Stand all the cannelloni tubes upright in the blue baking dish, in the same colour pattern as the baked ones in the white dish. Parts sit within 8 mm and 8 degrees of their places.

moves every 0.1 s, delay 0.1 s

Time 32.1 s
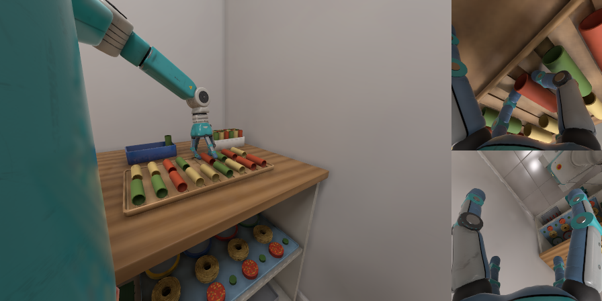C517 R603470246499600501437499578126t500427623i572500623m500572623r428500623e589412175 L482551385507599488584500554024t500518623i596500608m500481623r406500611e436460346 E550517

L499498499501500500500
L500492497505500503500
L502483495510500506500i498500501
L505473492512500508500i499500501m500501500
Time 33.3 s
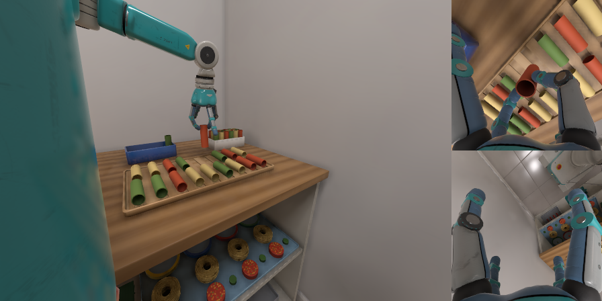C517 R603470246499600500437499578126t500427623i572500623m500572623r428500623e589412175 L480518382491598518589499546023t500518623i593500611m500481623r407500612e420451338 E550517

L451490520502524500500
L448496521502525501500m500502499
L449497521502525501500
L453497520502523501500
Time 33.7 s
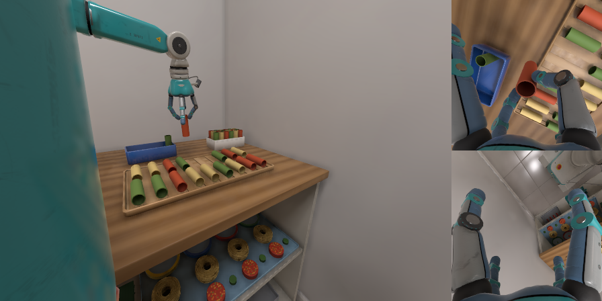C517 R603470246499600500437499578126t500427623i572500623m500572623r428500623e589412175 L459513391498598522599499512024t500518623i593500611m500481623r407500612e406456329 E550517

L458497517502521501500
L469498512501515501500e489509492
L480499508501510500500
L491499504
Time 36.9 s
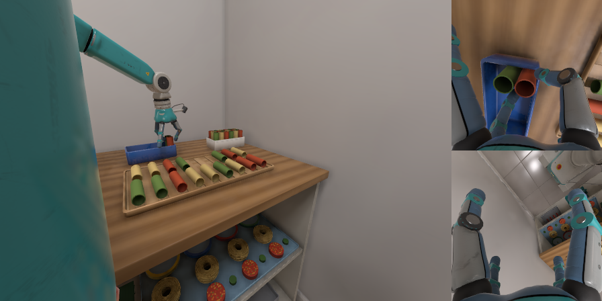C517 R603470246499600500437499578126t500427623i572500623m500572623r428500623e589412175 L444537401502598517600499496033t500523623i596500609m500477623r404500609e410456333 E550517

L500480499
L504468494499498500500
L511464487498495500500
L524481474496490499500
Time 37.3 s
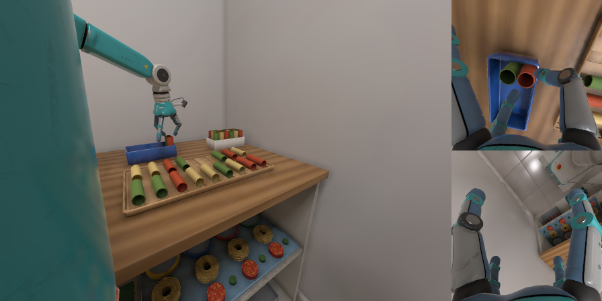C517 R603470246499600500437499578126t500427623i572500623m500572623r428500623e589412175 L446527399501599516600499498033t500523623i596500608m500477623r404500608e407457331 E550517

L537503462494485498500
L543513456493483498500
L543515455492483498500
L543514454492482498500
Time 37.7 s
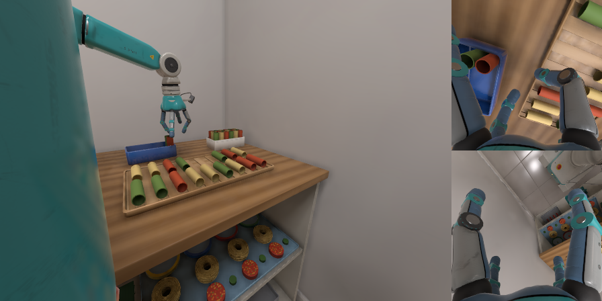C517 R603470246499600500437499578126t500427623i572500623m500572623r428500623e589412175 L462528382501600508598498520033t500523623i596500608m500477623r404500608e410455333 E550517

L543515454492482498500
L541514457493483498500
L537512461494485498500
L528508470495488499500
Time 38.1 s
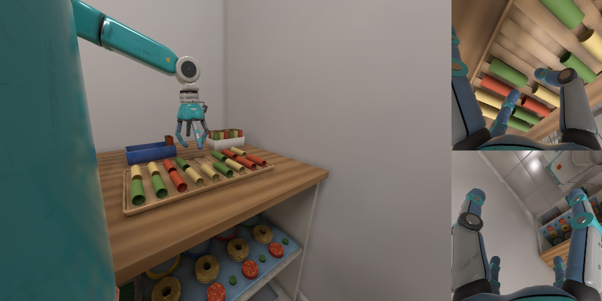C517 R603470246499600500437499578126t500427623i572500623m500572623r428500623e589412175 L481535363502600498589499545033t500523623i596500608m500477623r404500608e419454338 E550517

L516505481496492499500
L507502491
L502499497
hold
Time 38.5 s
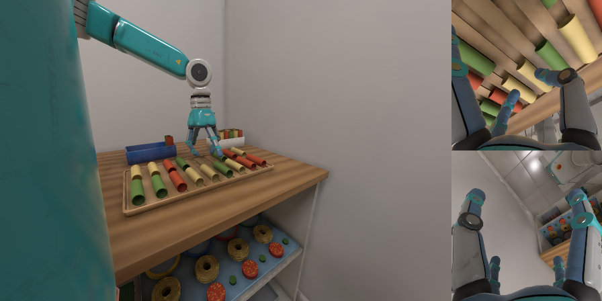C517 R603470246499600500437499578126t500427623i572500623m500572623r428500623e589412175 L487537356504600494584500553033t500523623i596500608m500477623r404500608e422454340 E550517

hold
L499506500
L499515499
L499522498
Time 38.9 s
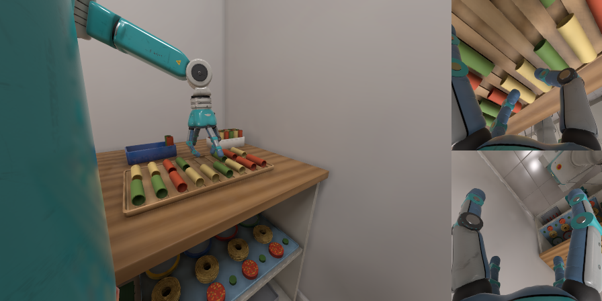C517 R603470246499600501437499578126t500427623i572500623m500572623r428500623e589412175 L487540355504600494585500553033t500523623i596500608m500477623r404500608e423454340 E550517

L499525499t500496500m500504500
L499522499
L499515499t500496500m500504500
L499507499t500496500m500505500
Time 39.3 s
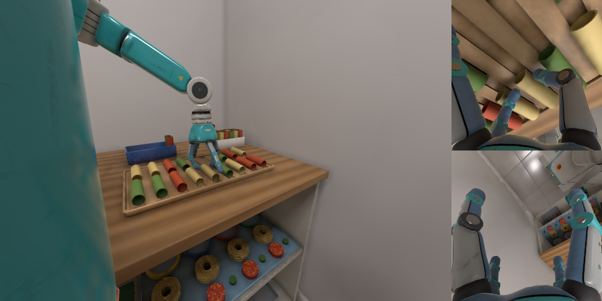C517 R603470246499600500437499578126t500427623i572500623m500572623r428500623e589412175 L487550355504600494585500553027t500520623i596500608m500480623r404500608e427457343 E550517

Lt500499500m500499500
Li499500501m500499500r501500501
Li498500502r502500502
hold
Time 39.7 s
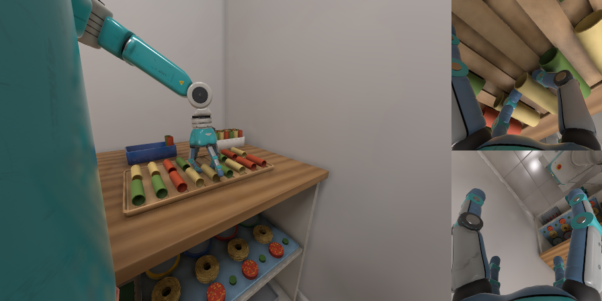C517 R603470246499600501437499578126t500427623i572500623m500572623r428500623e589412175 L487551355504600494585500553024t500519623i596500609m500482623r404500609e427457343 E550517

L499499499501500500500r502500502
L500492497504500503500i499500501e502493499
L501483495508500505500i499500501
L505473492510500506500t500499499m500501500
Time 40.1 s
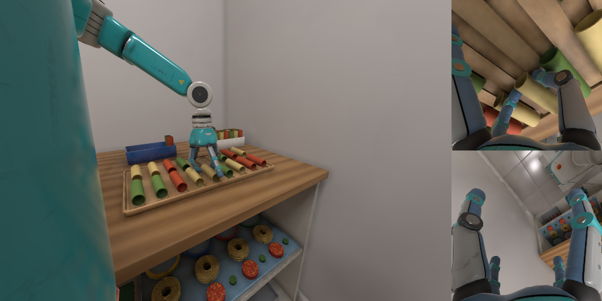C517 R603470246499600500437499578126t500427623i572500623m500572623r428500623e589412175 L487549354501600498585500553025t500519623i594500610m500481623r406500611e428455342 E550517

L505467490510499506500
L506465490510499506500
L505463490509500506500
L502458495505500504500
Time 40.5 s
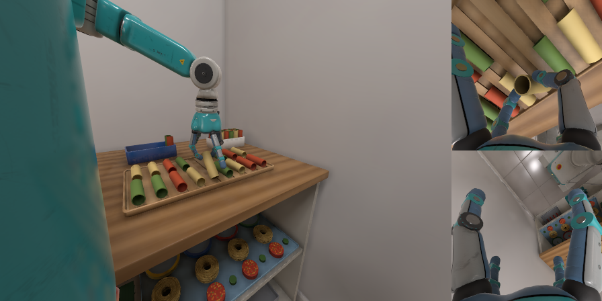C517 R603470246499600500437499578126t500427623i572500623m500572623r428500623e589412175 L490535351492599513584500554025t500519623i593500611m500481623r406500611e429451341 E550517

L495453504502498501500
L482458519501492500500
L469468532500487501500t500499500
L462482541500485501500
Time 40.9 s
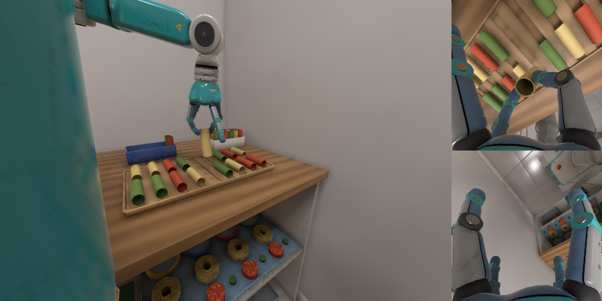C517 R603470246499600500437499578126t500427623i572500623m500572623r428500623e589412175 L485517356489598516580499560024t500519623i593500611m500481623r406500611e419450337 E550517

L459493544500483501500
L457498545501482502500
L457498546501482502500
L458498546501483501500
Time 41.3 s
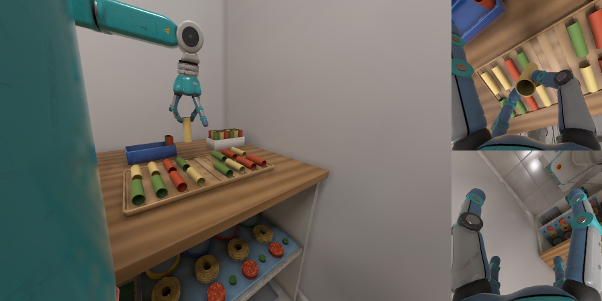C517 R603470246499600501437499578126t500427623i572500623m500572623r428500623e589412175 L467514375483598512561501579024t500519623i593500611m500481623r406500611e413453334 E550517

L458499546501483501500
L457499546501482501500
L458498545501483501500
L460498543501484501500e519497511
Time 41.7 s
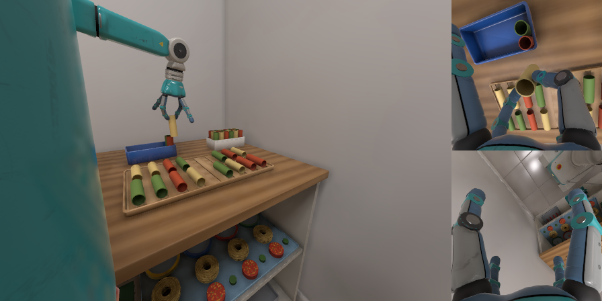C517 R603470246499600501437499578126t500427623i572500623m500572623r428500623e589412175 L448514396479598507538501593024t500519623i593500611m500481623r406500611e415454336 E550517

L464498540501485501500e524497512
L474497530502489501500e522499512
L483499518501493501500
L492499508501497501500
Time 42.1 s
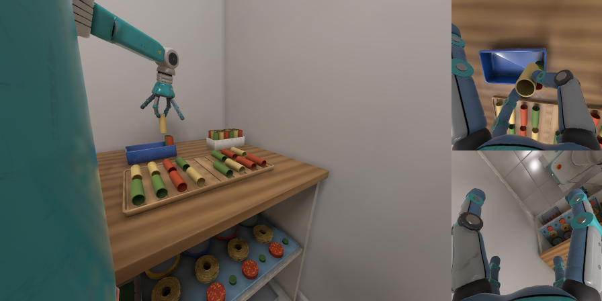C517 R603470246499600501437499578126t500427623i572500623m500572623r428500623e589412175 L434513411477597504519501598024t500519623i593500611m500481623r406500611e424453340 E550517

hold
hold
hold
L501510498500499501500
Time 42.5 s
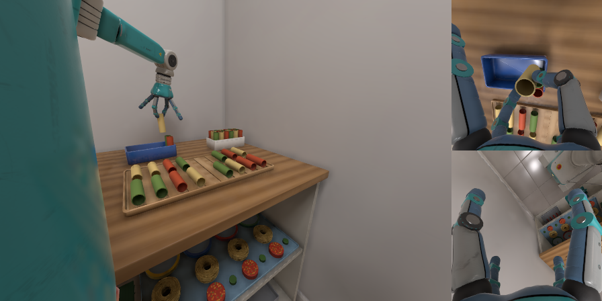C517 R603470246499600501437499578126t500427623i572500623m500572623r428500623e589412175 L433513412476597504518500598024t500519623i593500611m500481623r406500611e425453341 E550517

L503521497
L504527498
L503527500
L503526501500500500500
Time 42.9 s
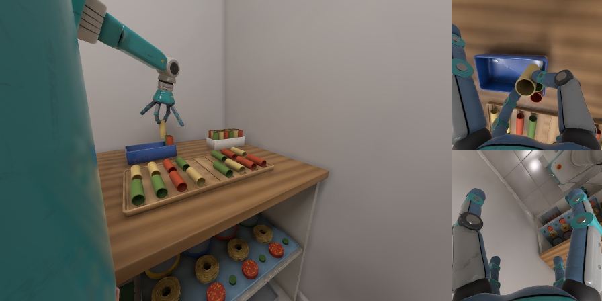C517 R603470246499600500437499578126t500427623i572500623m500572623r428500623e589412175 L434523411475597504517500599024t500519623i593500611m500481623r406500611e426456342 E550517

L503524503
L503521503
L503518503
L501513502
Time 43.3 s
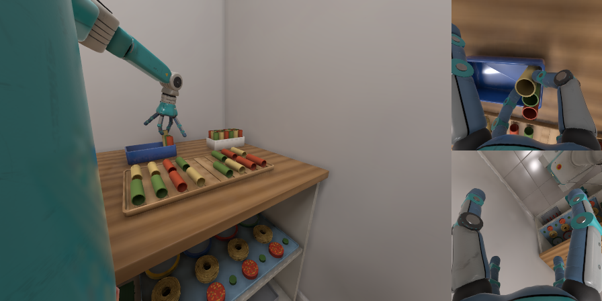C517 R603470246499600500437499578126t500427623i572500623m500572623r428500623e589412175 L436534413475597504517501599024t500519623i593500611m500481623r406500611e430460345 E550517

L501508500
Lm500501500
Lt500501500m500499500
Lt500503500m500497500
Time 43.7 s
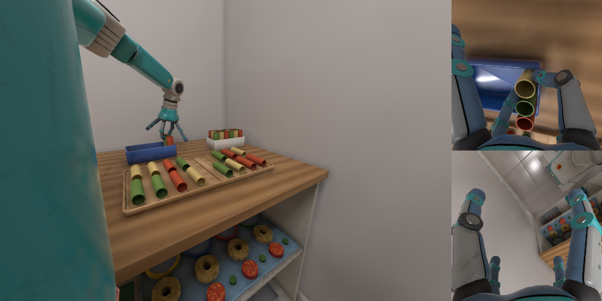C517 R603470246499600501437499578126t500427623i572500623m500572623r428500623e589412175 L436537413475597504517500599025t500519623i593500611m500481623r406500611e431460345 E550517

Lt500504500m500496500
hold
Li502500499r499500499
Li502500498r498500498
Li502500498
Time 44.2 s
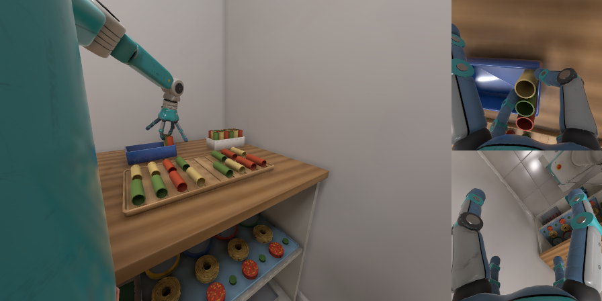C517 R603470246499600500437499578126t500427623i572500623m500572623r428500623e589412175 L436537413475597504517500599032t500523623i595500610m500477623r406500610e431460345 E550517

Li502500498r498500498
Li502500498
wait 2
L499491500
L500481499i502500498
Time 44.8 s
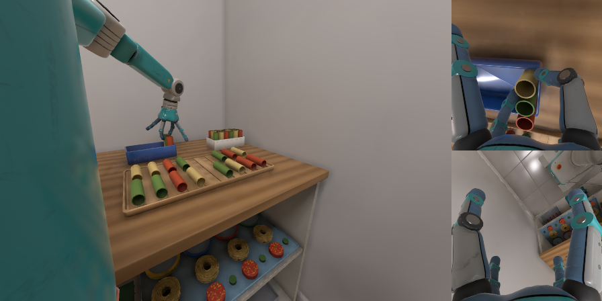C517 R603470246499600500437499578126t500427623i572500623m500572623r428500623e589412175 L436536413475597504517500599032t500523623i593500612m500477623r404500609e431460345 E550517

L502468498
L507462495500502500500
L526476488499507499500i502500498
L544494479499511499500
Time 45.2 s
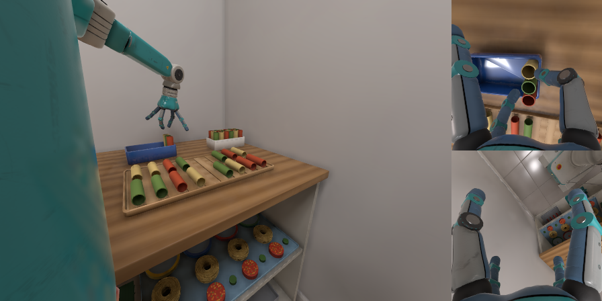C517 R603470246499600500437499578126t500427623i572500623m500572623r428500623e589412175 L442524411476597505521501598032t500523623i592500612m500477623r404500609e428455343 E550517

L553503475499513499500i502500498
L553506474499513498500
L554507474499513498500
L554507475499513498500
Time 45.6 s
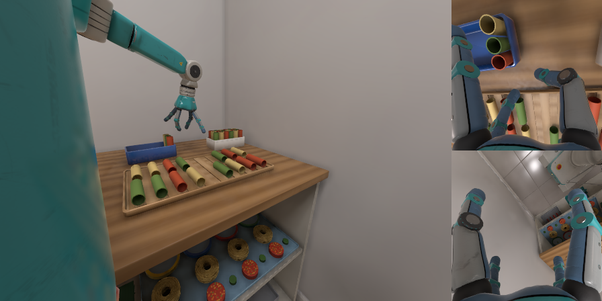C517 R603470246499600500437499578126t500427623i572500623m500572623r428500623e589412175 L465526400479597508541501591032t500523623i590500614m500477623r404500609e431454343 E550517

L553507475499513498500
L552507474498512498500e525496506
L553507474498512498500
L554506474499513498500
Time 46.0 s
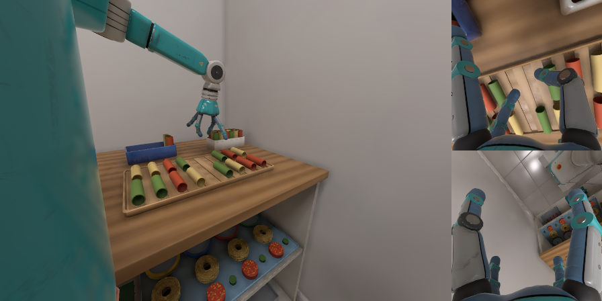C517 R603470246499600501437499578126t500427623i572500623m500572623r428500623e589412175 L489530389483598510557502582032t500523623i590500614m500477623r404500609e441453346 E550517

L553507474499514498500
L553507475499513498500
L552507475499513497500
L552507475499513497500e539502500
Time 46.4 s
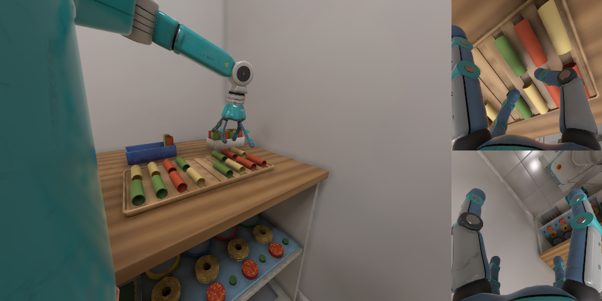C517 R603470246499600500437499578126t500427623i572500623m500572623r428500623e589412175 L513534377488599511573501568032t500523623i590500614m500477623r404500609e456454348 E550517

L549506476499512498500
L544505479499511499500
L532504484499508499500
L519502491500505499500
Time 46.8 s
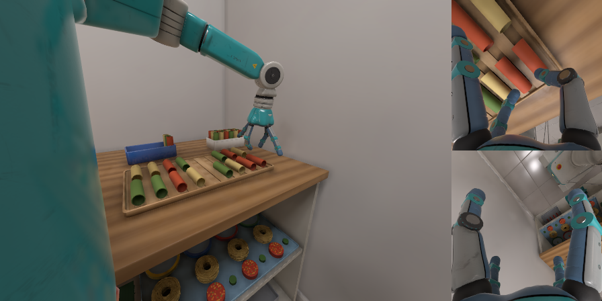C517 R603470246499600500437499578126t500427623i572500623m500572623r428500623e589412175 L532537368491599511583501556032t500523623i590500614m500477623r404500609e471456346 E550517

L509499495
hold
hold
L499499500
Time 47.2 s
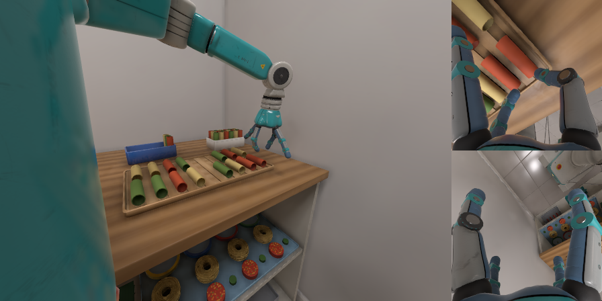C517 R603470246499600500437499578126t500427623i572500623m500572623r428500623e589412175 L534537367492599512584500554032t500523623i590500614m500477623r404500609e473456346 E550517

hold
hold
L499506501
L499514502
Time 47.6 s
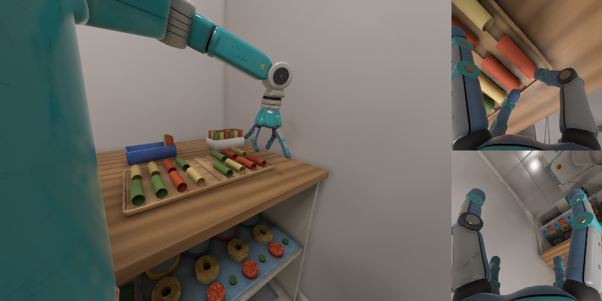C517 R603470246499600501437499578126t500427623i572500623m500572623r428500623e589412175 L534538368492599512584500554032t500523623i590500614m500477623r404500609e474457346 E550517

L499522502
L499525501t500497500i506500495m500504500
L499522500t500496500m500505500
L499515500t500496500m500505500
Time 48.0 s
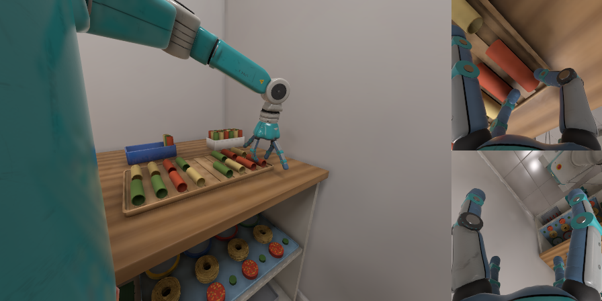C517 R603470246499600500437499578126t500427623i572500623m500572623r428500623e589412175 L534549368492599512584500554028t500521623i593500611m500479623r404500609e476463347 E550517

L500506500t500496500i503500497m500505500
L499502499t500499500m500501500
Lr501500501
Li501500499m500500499r502500502
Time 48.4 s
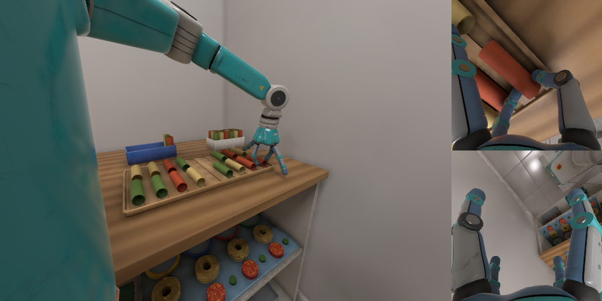C517 R603470246499600501437499578126t500427623i572500623m500572623r428500623e589412175 L534551368492599512584500554023t500519623i594500611m500482623r404500609e476464347 E550517

Li501500499
L499498500499501499500r502500502
L498491502495501496500
L496483504490500493500
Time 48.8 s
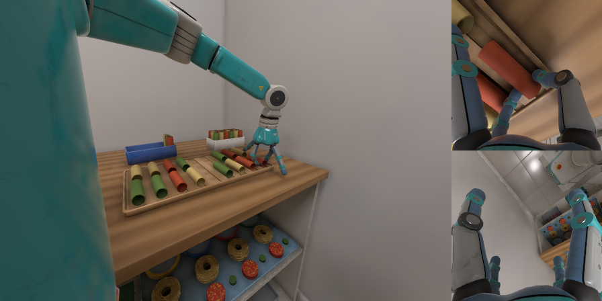C517 R603470246499600500437499578126t500427623i572500623m500572623r428500623e589412175 L534550369494599509584500553024t500519623i593500612m500482623r406500610e474464347 E550517

L494473507488499492500m500501500
L492467510488500492500r499500499
L492464511488500492500
L492463510488500493500
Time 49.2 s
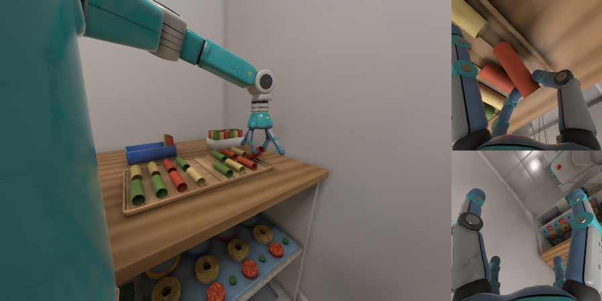C517 R603470246499600500437499578126t500427623i572500623m500572623r428500623e589412175 L532537372507599490584500554025t500519623i592500612m500481623r406500611e465462349 E550517

L492457507493499496500r501500500
L489452504498496498500r501500501e486478496
L472457506500488499500t500499499e470476495
L453468511500479500500e454484495
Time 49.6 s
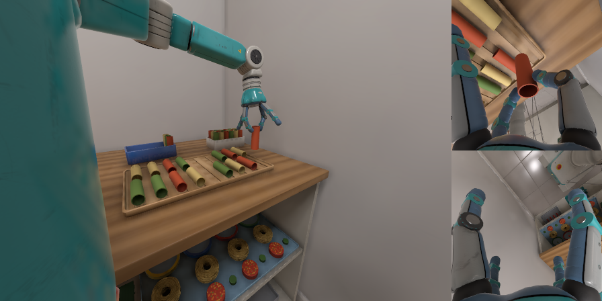C517 R603470246499600500437499578126t500427623i572500623m500572623r428500623e588412175 L525518375513598485579499561024t500519623i592500612m500482623r406500610e456454348 E550517

L442483515499473499500
L439494516500472499500r500500499
L437498516500472499500t500499500r499500499
L437498516499471499500r499500499
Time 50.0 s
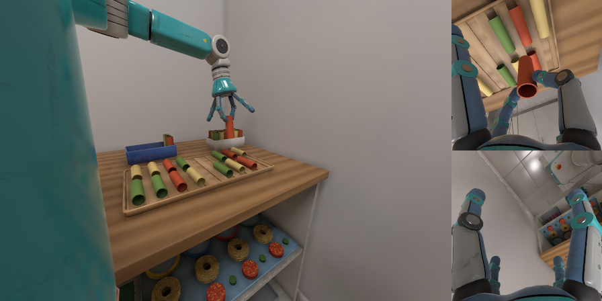C517 R603470246499600500437499578126t500427623i572500623m500572623r428500623e589412175 L499514383519598492547498588024t500519623i592500612m500482623r407500611e432453343 E550517

L436498517499471499500r500500501
L437498516499471500500
L438498516500471500500
L437498516500471499500r500500499
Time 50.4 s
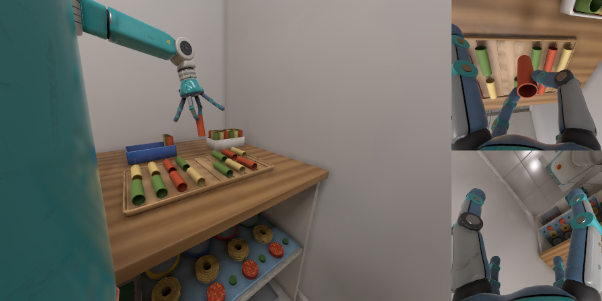C517 R603470246499600500437499578126t500427623i572500623m500572623r428500623e589412175 L471514390522598500504499600024t500519623i592500612m500482623r408500612e414454335 E550517

L437498516500472499500
L438498517500472499500
L441498516500472499500e482505485
L445498514500474499500
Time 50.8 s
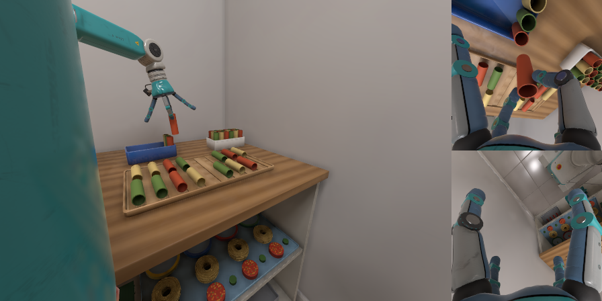C517 R603470246499600500437499578126t500427623i572500623m500572623r428500623e589412175 L444513398522597510461500592024t500519623i592500612m500482623r409500613e403455327 E550517

L458498511500481500500
L473498507500488500500
L487498503500494500500
hold
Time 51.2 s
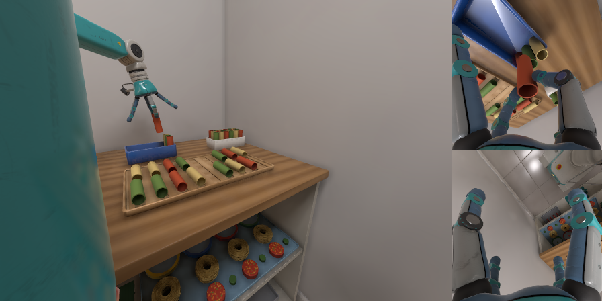C517 R603470246499600501437499578126t500427623i572500623m500572623r428500623e589412175 L431513401520597514443500582024t500519623i592500612m500482623r409500613e401456325 E550517

hold
hold
hold
L501503500497500503500
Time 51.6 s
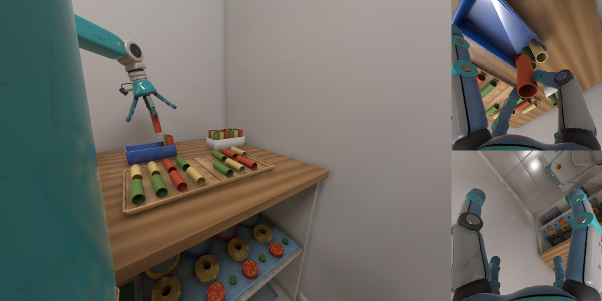C517 R603470246499600500437499578126t500427623i572500623m500572623r428500623e589412175 L431513401520597514443500582024t500519623i592500612m500482623r409500613e401456325 E550517

L502508500493500506500
L503517500494500506500
L502524500496500505500
L501526501
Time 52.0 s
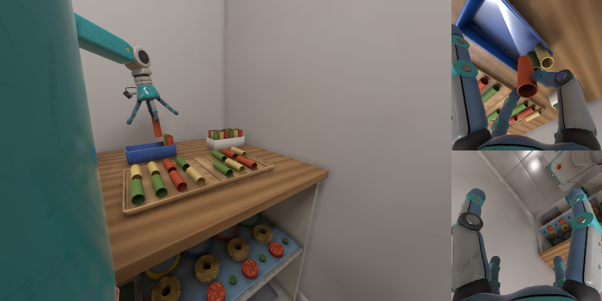C517 R603470246499600500437499578126t500427623i572500623m500572623r428500623e589412175 L432520401512599506443502582024t500519623i592500612m500482623r409500613e406456329 E550517

L502526502
L504525502
L505522502
L503519502
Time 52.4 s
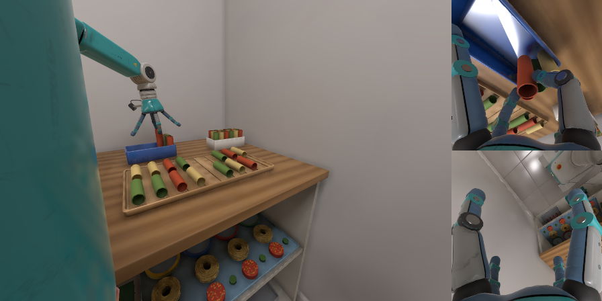C517 R603470246499600501437499578126t500427623i572500623m500572623r428500623e589412175 L433532402511599506443502582024t500519623i592500612m500482623r409500613e410457333 E550517

L502516501
L501510501
L501506500i502500499r497500497
L500503499i501500500m500501500r499500499
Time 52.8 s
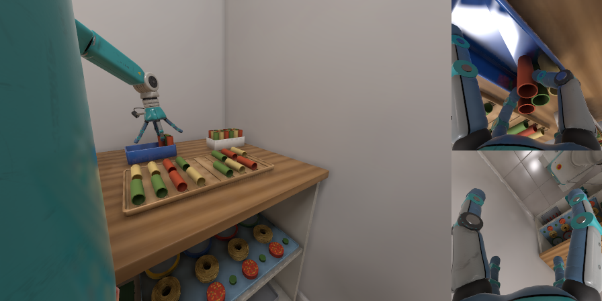C517 R603470246499600501437499578126t500427623i572500623m500572623r428500623e589412175 L434537403511599506443502582024t500519623i593500612m500482623r409500613e412458335 E550517

L499500499t500501500m500499500r499500500
Lt500503500m500498500
Lt500504500m500496500
Lm500496500
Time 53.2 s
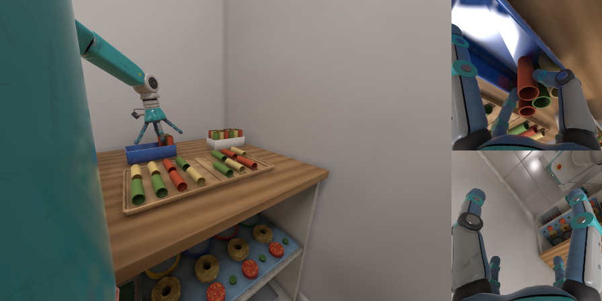C517 R603470246499600500437499578126t500427623i572500623m500572623r428500623e589412175 L434538403511599506443502582028t500522623i592500612m500480623r410500613e412458335 E550517

Li503500498r497500497
Li504500497r496500497
Lr495500496
hold
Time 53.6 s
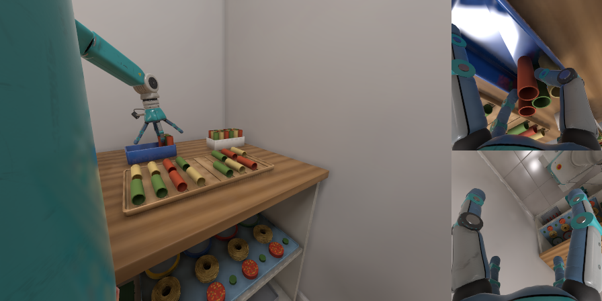C517 R603470246499600500437499578126t500427623i572500623m500572623r428500623e589412175 L434538403511599506443502582033t500523623i594500610m500477623r404500609e412458335 E550517

Li502500498
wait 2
L500491500
L500481500
L501468499500501500500
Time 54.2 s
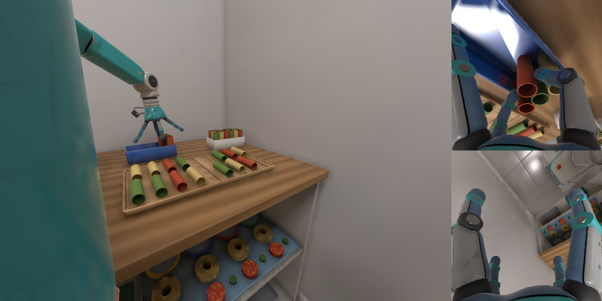C517 R603470246499600500437499578126t500427623i572500623m500572623r428500623e589412175 L434534403511599506443502582033t500523623i594500610m500477623r404500609e411457334 E550517

L505462496500504500500
L523475486500513502500
L541493475501523505500
L549503471502528505500
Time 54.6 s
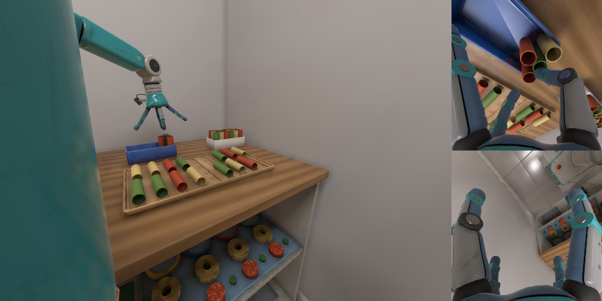C517 R603470246499600500437499578126t500427623i572500623m500572623r428500623e589412175 L444524397509600504460499592033t500523623i594500610m500477623r404500609e408455331 E550517

L551506470501529505500
L551508469501529505500
L551509470501529505500
L550508470501529505500e522497514
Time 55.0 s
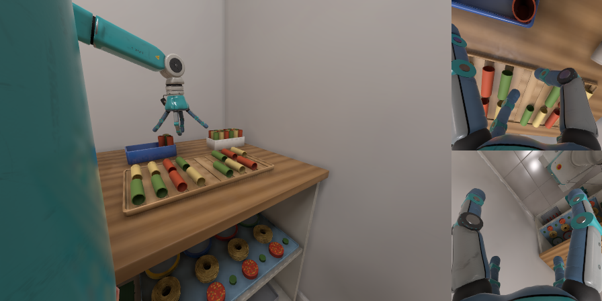C517 R603470246499600500437499578126t500427623i572500623m500572623r428500623e589412175 L466528384503600504503496600033t500523623i594500610m500477623r404500609e413455335 E550517

L551508469501529505500e529495516
L551507470502529504500
L550509469502529505500
L550509470501528505500
